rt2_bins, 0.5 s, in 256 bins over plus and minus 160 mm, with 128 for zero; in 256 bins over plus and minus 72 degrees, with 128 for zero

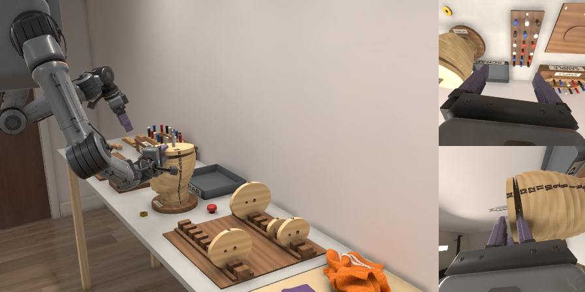R 413 24 220, 58 81 0, 0 0 -100, 25. L 336 300 260, 34 0 -94, 0 100 0, 94. Base. Camera 7 -1783 818, 30 90 -30, 94 -33 -4

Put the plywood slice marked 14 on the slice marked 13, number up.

0 123 121 127 128 128 128 189 128 128 128 128 128 128 0 128 128 128
